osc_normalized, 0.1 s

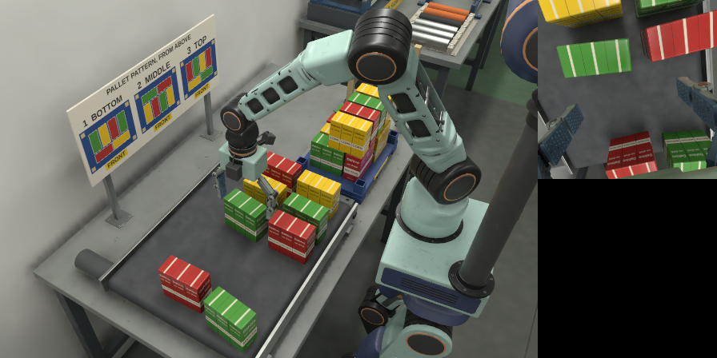R 452 85 168, 0 -1 -100, -99 11 0, 128. Base. Camera 56 843 1065, 29 -66 -69, -91 -41 0

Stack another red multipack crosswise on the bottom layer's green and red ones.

[0.052, 0.163, -0.021, 0.000, 0.000, 0.000, -0.85, 0.000, 0.000, 0.000]
